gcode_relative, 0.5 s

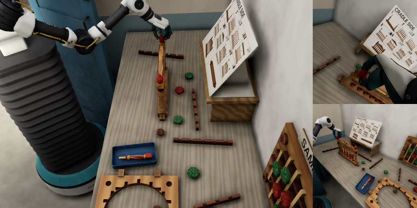R 632 -264 245, 0 1 -100, 86 -51 0, 25, tips 16 27 124, 23 67 126, 7 66 125, -10 41 58, -21 41 53. Base. Camera 42 -1302 1024, 31 61 -73, 86 -51 -6

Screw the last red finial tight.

G91 G1 X0.5 Y-0.3 Z-0.2 A-0.2 B-0.3 C-45.9 S10.2
M100 (ring) 0.0 0.7 -1.4
M100 (little) -0.3 0.8 -1.7
